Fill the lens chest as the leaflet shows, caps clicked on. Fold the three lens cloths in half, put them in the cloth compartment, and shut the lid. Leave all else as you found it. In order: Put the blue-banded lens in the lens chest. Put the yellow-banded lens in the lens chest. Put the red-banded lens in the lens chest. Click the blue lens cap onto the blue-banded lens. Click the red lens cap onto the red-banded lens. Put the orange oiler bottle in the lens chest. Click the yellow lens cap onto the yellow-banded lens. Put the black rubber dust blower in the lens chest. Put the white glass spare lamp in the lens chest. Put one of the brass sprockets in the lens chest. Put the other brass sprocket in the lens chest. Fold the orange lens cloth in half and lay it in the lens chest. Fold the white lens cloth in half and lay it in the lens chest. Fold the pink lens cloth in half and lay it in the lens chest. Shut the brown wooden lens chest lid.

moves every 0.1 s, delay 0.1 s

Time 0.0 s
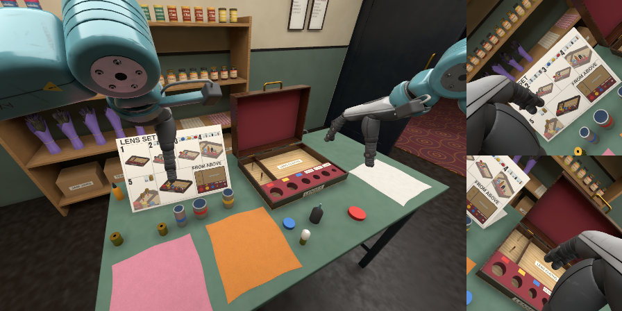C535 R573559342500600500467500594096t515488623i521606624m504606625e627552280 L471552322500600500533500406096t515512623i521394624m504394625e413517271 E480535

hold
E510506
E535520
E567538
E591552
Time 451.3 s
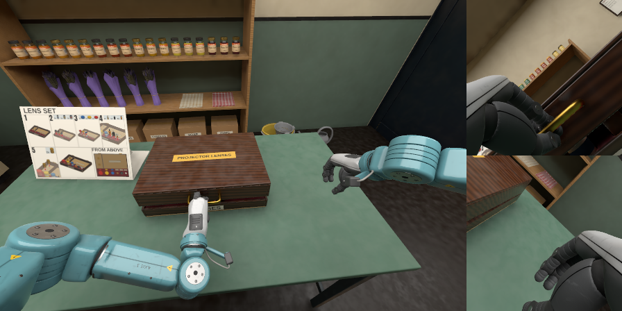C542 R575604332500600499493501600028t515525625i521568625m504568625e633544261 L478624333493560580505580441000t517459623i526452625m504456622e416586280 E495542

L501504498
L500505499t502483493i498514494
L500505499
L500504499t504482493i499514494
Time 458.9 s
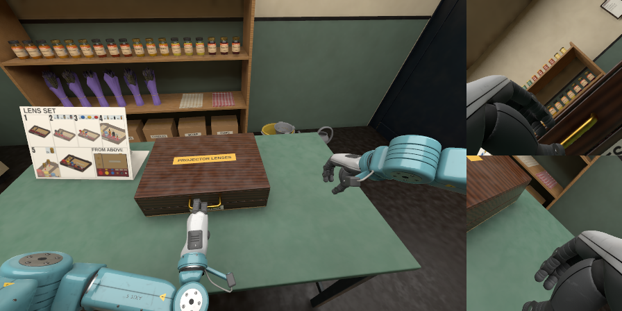C542 R575603332500600499493500600028t515525625i521568625m504568625e633544261 L480622321493559580505581441023t516472624i521435625m504435625e414595270 E495542

Rt500484500i500516500m500516500 L496494499495500499500t500516500i500484500m500484500e491501493
Rt500482500i500517500m500517500 L494491499493500499500t500518500i500483500m500483500e489499494
Rt500482500i500518500m500517500 L493488499491500499500t500518500i500482500m500482500
Rt500485501i500517500m500517500 L491485498488500499500t500518500i500483500m500482500
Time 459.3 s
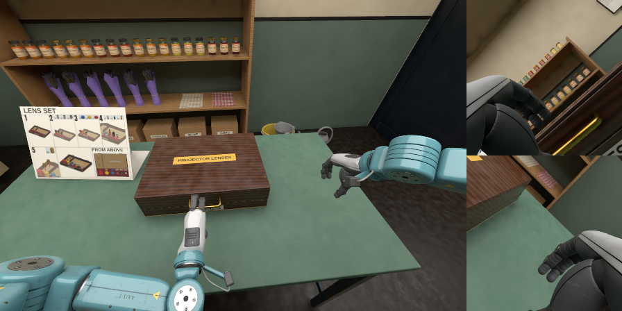C542 R575603332500600499493501600065t515507625i521587626m504587626e633544261 L478619320493566575506575435062t515491624i521415626m504415625e410594268 E495542

Rt500485499i500515499m500517500 L489483498486501499500t500516499i500486499m500482500
Rt500489498i500509498 L488482497485501499500t500512499i500491499
L488481498485500498500t500507499i500493499
L489481498485500498500m500498500
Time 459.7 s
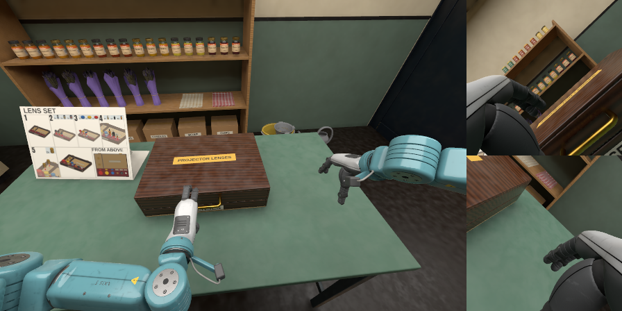C542 R575603332500600500493500600096t515491624i521604625m504605626e633544261 L474613319495578562506563422096t515509624i522398625m504396625e405590269 E495542

L489481498485500499500e490483508
L488481497485500499500e490481508
L488481498484500499500e491481508
L488482498484500499500e491479509
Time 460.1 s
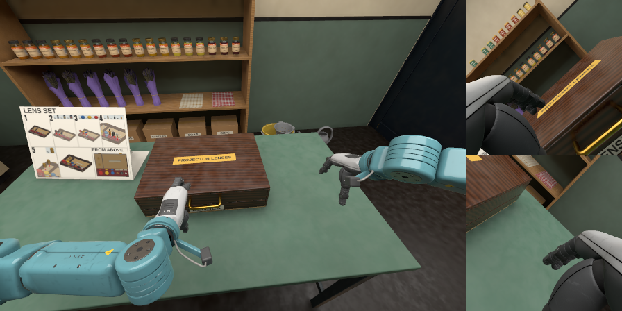C542 R575603332500600500493500600096t515488623i521601626m504607626e633544261 L469606317497590544507544410096t515512623i522396625m504394625e400583271 E495542

L489483498485500499500e491480508
L490485498487500499500e493483506
L492488498489500499500
L494490498491500499500
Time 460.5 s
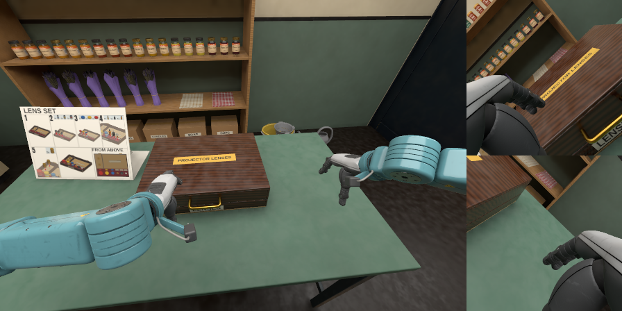C542 R575604332500600499493501600096t515488623i521601626m504607626e633544261 L464598316498598522507522403096t515512623i521396625m504394625e396574275 E495542

L496493499494500499500
L497496500497500500500
L499499500498500500500
hold
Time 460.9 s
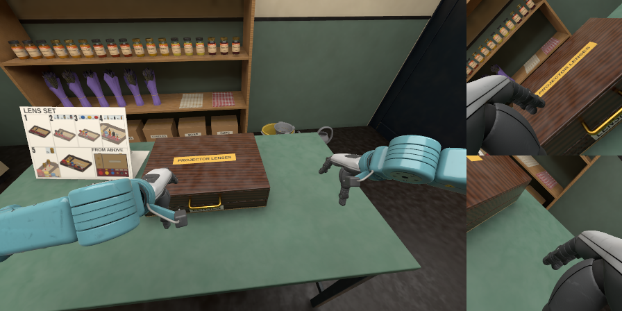C542 R575604332500600499493500600096t515488623i521601626m504607626e633544261 L463596315499599515508515401096t515512623i521396625m504394625e395573275 E495542

L500500500
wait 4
R501500500
hold
hold
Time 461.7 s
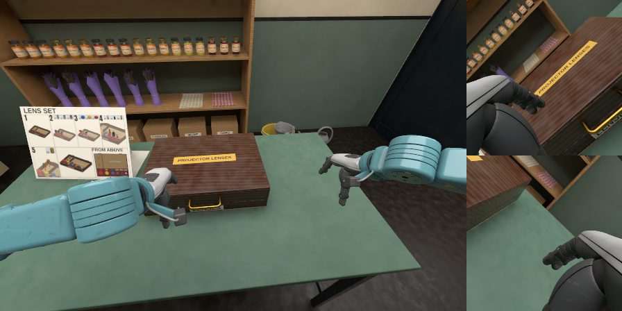C542 R575604332500600499493500600096t515488623i521601626m504607626e633544261 L463596315499599514508514401096t515512623i521396625m504394625e395573275 E495542

hold
hold
hold
hold
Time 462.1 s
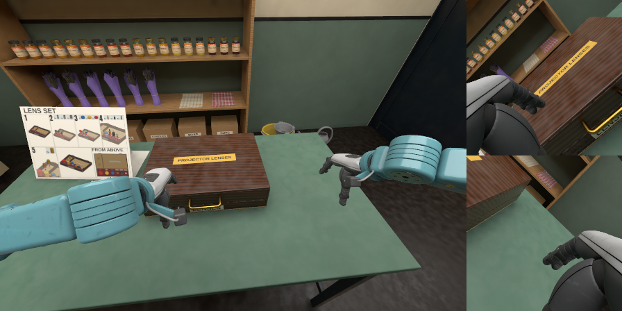C542 R575604332500600499493500600096t515488623i521601626m504607626e633544261 L463596315499599514508514401096t515512623i521396625m504394625e395573275 E495542

hold
hold
hold
hold
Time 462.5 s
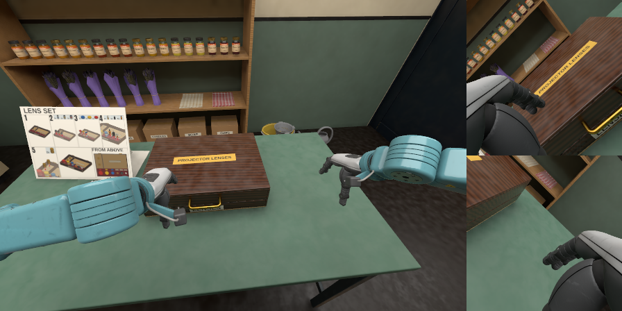C542 R575604332500600499493500600096t515488623i521601626m504607626e633544261 L463596315499599514508514401096t515512623i521396625m504394625e395573275 E495542

done
